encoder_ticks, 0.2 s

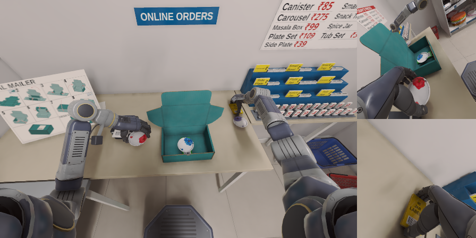R joints 32 62 -51 33 51 -47 -17, 710 -370 864, 2 -5 -100, 100 9 2, 85, tips 15 -4 124, 21 96 125, 4 97 126, -13 97 121, -28 93 108. L joints 54 36 -50 107 67 -103 -45, 416 184 972, 1 -1 -100, -33 94 -2, 78, tips 14 -3 125, 21 -95 126, 4 -96 125, -13 -91 121, -28 -92 108. Torso joints 614. Base. Head 0 50. Camera 110 0 1471, 64 0 -77, 0 -100 0
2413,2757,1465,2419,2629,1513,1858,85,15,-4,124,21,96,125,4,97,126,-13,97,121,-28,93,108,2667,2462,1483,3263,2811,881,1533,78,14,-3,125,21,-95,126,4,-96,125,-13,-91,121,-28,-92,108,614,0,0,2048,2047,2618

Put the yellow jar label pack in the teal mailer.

2413,2757,1466,2417,2630,1514,1857,70,15,11,126,21,88,126,4,91,125,-13,94,121,-28,92,109,2597,2457,1456,3283,2797,909,1578,63,16,-15,125,21,-88,126,3,-91,125,-13,-90,121,-28,-92,108,614,0,0,2048,2047,2617
